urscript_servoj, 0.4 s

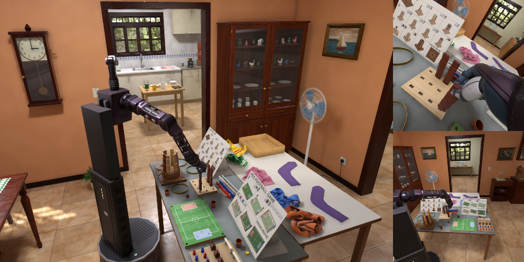R joints 15 82 -86 65 55 25 65, 279 -555 189, 10 24 -97, 93 -38 0, 3, tips 14 35 104, 18 52 104, 4 49 102, -9 34 56, -18 33 50. Torso joints 926. Base. Camera -905 -1555 1127, 70 61 -38, 65 -76 -2
servoj([0.2570, 1.4275, -1.4949, 1.1266, 0.9572, 0.4385, 1.1268])
rq_move(244)
set_thumb([0.014, 0.035, 0.104])
set_index([0.018, 0.052, 0.104])
set_middle([0.004, 0.049, 0.102])
set_ring([-0.009, 0.034, 0.056])
set_little([-0.018, 0.033, 0.050])
set_torso([0.926])
set_base([0.000, 0.000, 0.0000])

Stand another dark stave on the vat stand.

servoj([0.2953, 1.4799, -1.5089, 1.2603, 0.7225, 0.4850, 1.0963])
rq_move(255)
set_thumb([0.014, 0.050, 0.098])
set_index([0.018, 0.046, 0.102])
set_middle([0.003, 0.044, 0.100])
set_little([-0.018, 0.033, 0.051])
set_base([0.000, 0.000, 0.0004])
